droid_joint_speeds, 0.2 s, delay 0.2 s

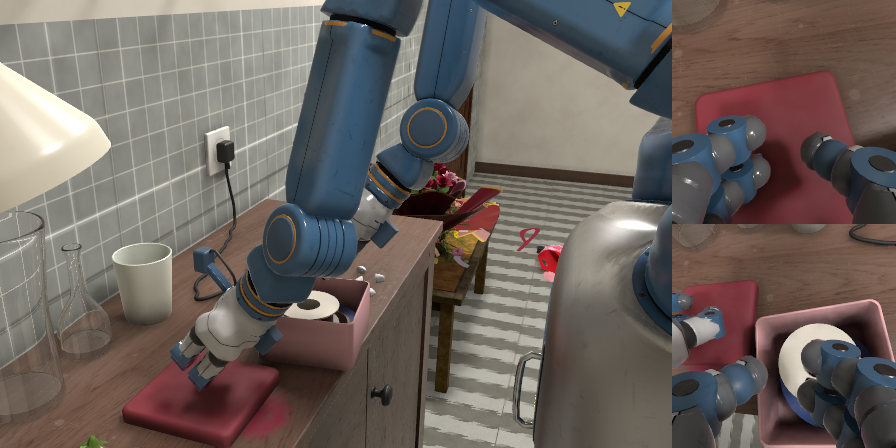R joints -24 48 -3 129 26 -34 84, 463 19 935, 61 22 -77, 2 -97 -26, 20, tips 0 -22 115, 15 20 117, -15 20 117. L joints -26 64 -41 117 155 36 -61, 540 165 862, 63 -9 -78, -13 -99 0, 20, tips 0 22 116, 15 -20 117, -15 -20 117. Torso joints 233. Camera 174 712 1263, 34 -88 -35, -93 -36 0

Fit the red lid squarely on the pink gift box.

[0.00, 0.00, 0.00, 0.01, 0.00, 0.00, 0.00, 0.82, 0.000, 0.000, 0.000, 0.000, 0.000, 0.000, 0.000, 0.000, 0.000, 0.02, 0.15, 0.01, -0.03, 0.08, 0.10, -0.01, 0.83, 0.000, 0.000, 0.000, 0.000, 0.000, 0.000, 0.000, 0.000, 0.000, 0.000]
